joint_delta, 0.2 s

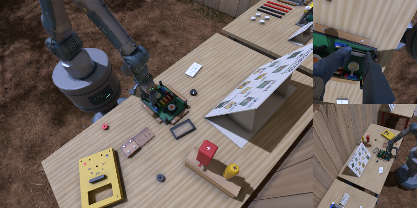R joints -22 25 121 1 35 -72, 440 166 37, -4 0 -100, -100 -4 4, 36. Torso joints 100. Base. Camera 892 -25 697, -49 25 -84, 62 78 -13

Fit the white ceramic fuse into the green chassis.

R494506500500493505491
